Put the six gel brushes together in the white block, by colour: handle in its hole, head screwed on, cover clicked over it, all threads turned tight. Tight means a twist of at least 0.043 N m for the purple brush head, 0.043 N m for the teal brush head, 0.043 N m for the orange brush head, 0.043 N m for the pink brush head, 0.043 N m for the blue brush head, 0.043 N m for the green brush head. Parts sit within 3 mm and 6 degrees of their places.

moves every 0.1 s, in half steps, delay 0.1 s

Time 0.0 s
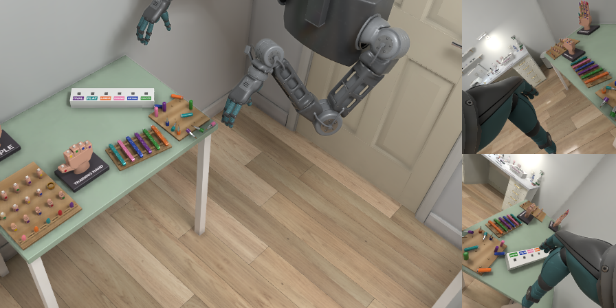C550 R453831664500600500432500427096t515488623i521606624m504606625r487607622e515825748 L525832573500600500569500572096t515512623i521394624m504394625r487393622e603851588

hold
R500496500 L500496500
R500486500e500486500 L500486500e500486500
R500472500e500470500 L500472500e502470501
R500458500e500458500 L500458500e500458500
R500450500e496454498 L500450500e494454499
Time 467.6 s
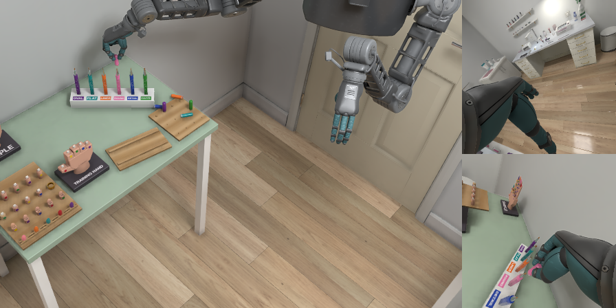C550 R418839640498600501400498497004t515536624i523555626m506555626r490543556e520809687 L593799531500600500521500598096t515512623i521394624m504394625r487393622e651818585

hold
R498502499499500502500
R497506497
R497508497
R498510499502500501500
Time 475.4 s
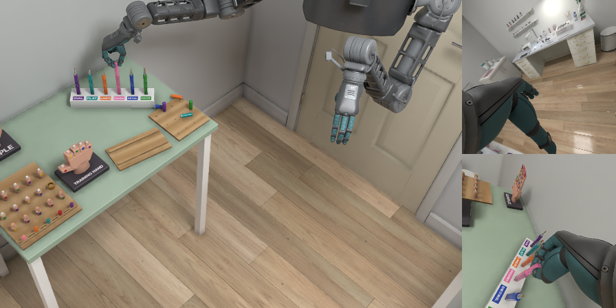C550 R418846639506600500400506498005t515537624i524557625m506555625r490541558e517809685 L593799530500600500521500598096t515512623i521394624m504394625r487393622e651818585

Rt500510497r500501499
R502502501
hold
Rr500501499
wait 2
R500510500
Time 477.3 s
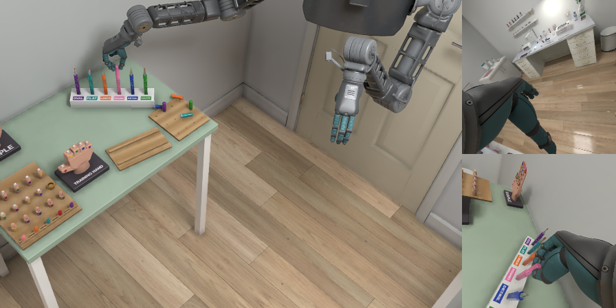C550 R418850639507600500400507499009t515534624i524559625m506557625r490543556e518810684 L593799530500600500521500598096t515512623i521394624m504394625r487393622e651818585

R523456493499506502500t500498500i500501500m500504500r500499504e508496512
R548456484499512502500i500500501m500503500r500499505
R575470474499518502500t500499500i500500501r500499505
R592488469500524504500i500501500r500499505
R599506465500526504500i500501500r500499505
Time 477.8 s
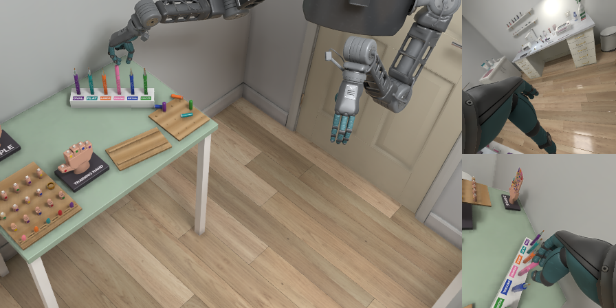C550 R427840636505600499400505506017t515531624i524563625m506563625r490542560e522811686 L593799531500600500521500598096t515512623i521394624m504394625r487393622e651818585

R599522465501524503500r500499504e562528494
R591542468499522502500e562524494
R583556471499520502500e552512505
R572572475501518503500r500500501e537498516
R556582481501514503500e516488524
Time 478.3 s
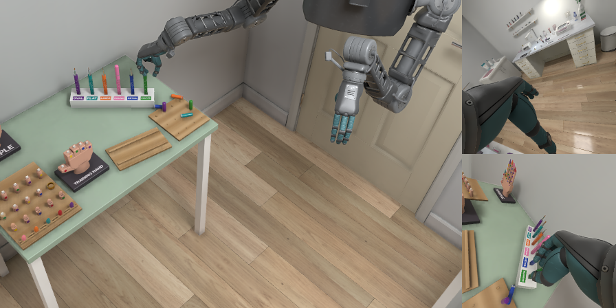C550 R451848628501600498404502527018t515531624i524564625m506563625r490540565e538817686 L593799530500600500521500598096t515512623i521394624m504394625r487393622e651818585

R541586487499510502500e513494515
R527582492500508500500e502494510
R518564495e492490509
R507544499500502500500e490492509
R502522501
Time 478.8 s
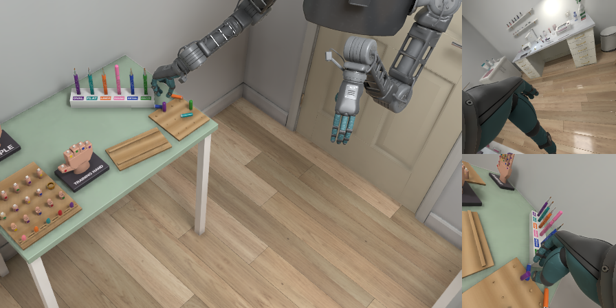C550 R461868624500600499406500535018t515530624i524564625m506563625r490540566e540815690 L594798530500600500521500598096t515512623i521394624m504394625r487393622e651817585

hold
hold
hold
R500500500
hold
hold
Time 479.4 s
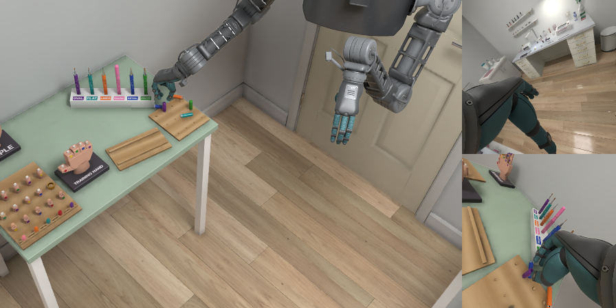C550 R461871625500600499407500536018t515530624i524564625m506563625r490540566e540815690 L593799530500600500521500598096t515512623i521394624m504394625r487393622e651818585

R498498499
hold
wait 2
R500514500
R500526500500498500500
R500532500
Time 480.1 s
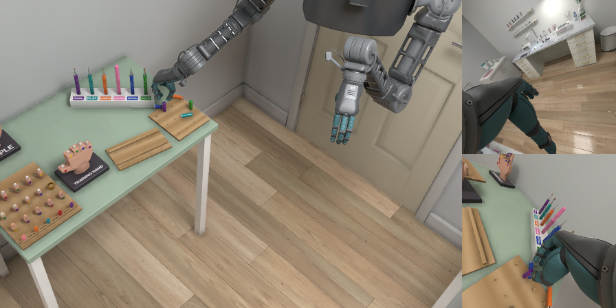C550 R461871624500600499407500536018t515530624i524564625m506563625r490540566e540815690 L593799530500600500521500598096t515512623i521394624m504394625r487393622e651818585

R499530502
R499526502
R500520500
R500514500
R500510500
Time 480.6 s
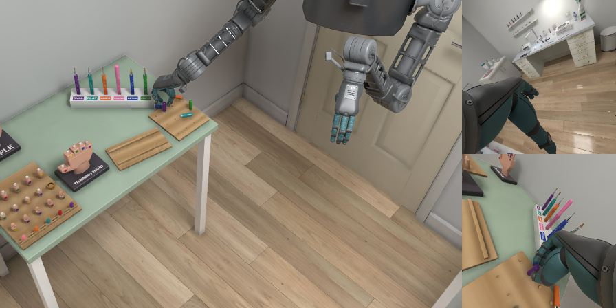C550 R461879625500600499406500535018t515530624i524564625m506563625r490540566e541816688 L593799530500600500521500598096t515512623i521394624m504394625r487393622e651818585

hold
hold
hold
Rt500504500i500495500m500495500
hold
Rt500504500i500494500m500494500
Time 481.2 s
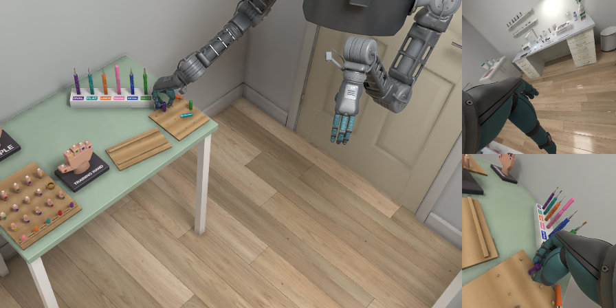C550 R461880625500600499406500535014t515532624i524562626m506561626r490540566e541816688 L593799530500600500521500598096t515512623i521394624m504394625r487393622e651818585

Rt500504500i500494500m500494500
Rt500504500i500494500m500494500
Rt500499500i500494500m500499500
Rt500504499i499498499m500497498
Rt501511497i499496498m499495497r500500498
